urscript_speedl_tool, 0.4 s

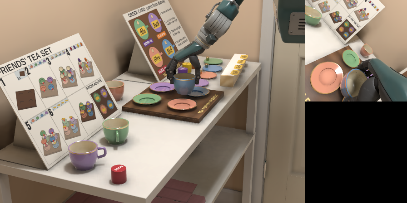R 99 562 1634, -1 100 1, -99 -1 12, 68, tips 15 6 124, 21 88 125, 4 88 125, -12 83 121, -27 84 109. Base. Camera 1433, -1 36 93, 100 2 0

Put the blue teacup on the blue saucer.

speedl(in_tool([-0.097, -0.076, -0.002, 0.00, -0.01, -0.31]), a=5)
rq_move(115)
set_thumb([0.000, 0.000, 0.000])
set_index([0.000, 0.000, 0.000])
set_middle([0.000, 0.000, 0.000])
set_ring([0.000, 0.000, 0.000])
set_little([0.000, 0.000, 0.000])
set_base([0.000, 0.000, 0.000])
